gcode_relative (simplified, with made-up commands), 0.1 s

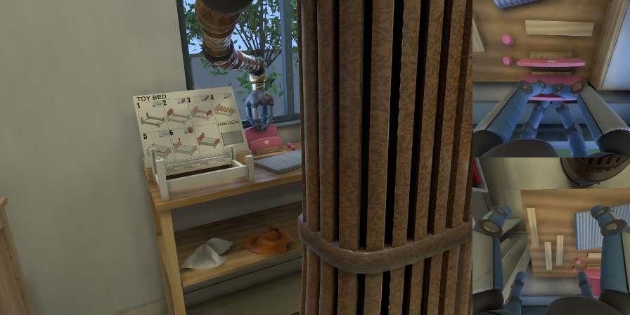R 518 -398 943, 0 0 -100, 73 68 0, 195, tips 0 -110 179, 109 0 179, 0 109 179, -109 0 179. L 804 -163 871, 0 0 -100, -70 72 0, 8, tips 0 14 178, 12 3 176, -2 -14 178, -14 -3 178. Base. Camera -561 496 1144, 90 -34 -26, -38 -92 -8

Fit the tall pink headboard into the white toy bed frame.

T2 G91 G1 X-0.2 Y0.2 Z5.1 A0.0 B0.0 C0.0 S0.0
T2 M100 (index) 0.1 -1.0 0.1
T2 M100 (ring) 0.5 1.9 -0.3
